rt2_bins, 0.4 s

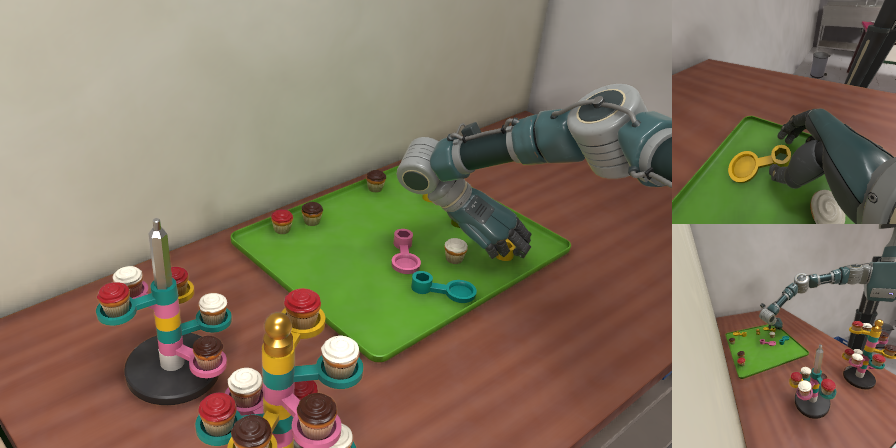R 292 -649 40, -34 -47 -81, -81 59 0, 42, tips 15 18 124, 24 75 126, 6 75 125, -10 40 66, -21 39 59. Base. Camera 432 463 778, 12 -82 -56, -98 -17 4

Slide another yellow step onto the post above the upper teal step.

0 128 128 118 128 128 128 154 128 127 128 128 128 127 128 127 128 129 128 128 128 128 128 128 128 128
